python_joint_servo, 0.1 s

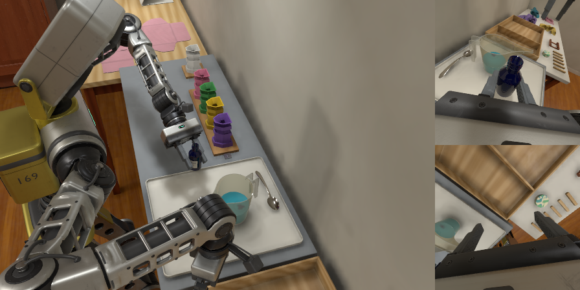R joints 54 124 -51 123 -70 86 -127, 220 -470 1052, 0 0 -100, -74 -67 0, 110. L joints 97 27 -114 119 44 -8 -133, 347 -110 995, 6 -89 -46, -99 -9 4, 37. Torso joints 417. Base. Camera 45 -815 1806, 33 63 -70, 89 -46 1
right.servo_j([0.946, 2.170, -0.885, 2.153, -1.214, 1.505, -2.220])
right.gripper.move(0.110)
left.servo_j([1.700, 0.474, -1.997, 2.083, 0.761, -0.134, -2.326])
left.gripper.move(0.037)
torso.move(0.417)
base.move(0.000, 0.000, 0.000)

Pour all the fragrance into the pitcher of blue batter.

right.servo_j([0.946, 2.169, -0.885, 2.152, -1.214, 1.506, -2.221])
left.servo_j([1.793, 0.365, -1.938, 2.044, 1.036, -0.191, -2.320])
left.gripper.move(0.027)
